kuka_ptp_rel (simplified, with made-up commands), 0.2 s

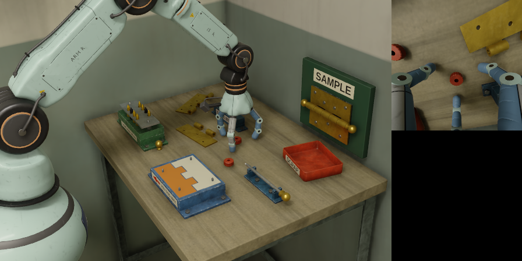R joints -1 39 88 0 45 -43, 542 13 18, 0 1 -100, 73 69 0, 90, tips 0 -53 147, 46 27 147, -46 26 146. Torso joints 269. Base. Camera -117 -1009 728, 40 78 -49, 87 -49 -6

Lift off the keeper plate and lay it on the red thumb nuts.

PTP_REL {A1 0.00, A2 -0.26, A3 0.00, A4 0.00, A5 0.26, A6 0.00}
GRIP(91.9)
